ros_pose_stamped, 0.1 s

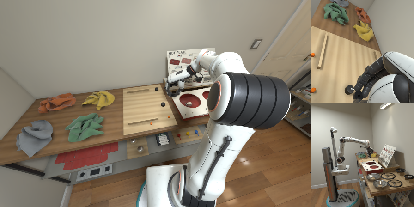R 576 -27 145, 2 0 -100, 37 93 1, 14, tips 22 47 176, 33 85 178, 9 81 177, -14 60 80, -31 59 73. Base. Head -5 45. Camera 22 149 621, 70 -6 -71, -9 -100 0
pose: {position: {x: 0.5756, y: -0.0268, z: 0.1453}, orientation: {x: 0.186, y: 0.983, z: 0.003, w: 0.011}}
gripper: {position: 0.0141}
thumb: {thumb_x: 0.0218, thumb_y: 0.0474, thumb_z: 0.1765}
index: {index_x: 0.0335, index_y: 0.0849, index_z: 0.1780}
middle: {middle_x: 0.0094, middle_y: 0.0806, middle_z: 0.1774}
ring: {ring_x: -0.0141, ring_y: 0.0602, ring_z: 0.0801}
little: {little_x: -0.0311, little_y: 0.0593, little_z: 0.0725}
base: {forward: 0.0000, left: 0.0000, turn_left: 0.000}
head: {pan: -0.087, tilt: 0.787}

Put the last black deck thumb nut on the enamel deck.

pose: {position: {x: 0.5286, y: -0.0587, z: 0.1429}, orientation: {x: 0.129, y: 0.992, z: 0.002, w: -0.003}}
gripper: {position: 0.0000}
thumb: {thumb_x: 0.0228, thumb_y: 0.0696, thumb_z: 0.1694}
index: {index_x: 0.0313, index_y: 0.0727, index_z: 0.1740}
middle: {middle_x: 0.0086, middle_y: 0.0707, middle_z: 0.1726}
ring: {ring_x: -0.0145, ring_y: 0.0602, ring_z: 0.0800}
little: {little_x: -0.0305, little_y: 0.0593, little_z: 0.0726}
base: {forward: -0.0001, left: -0.0001, turn_left: 0.000}
head: {pan: -0.087, tilt: 0.784}
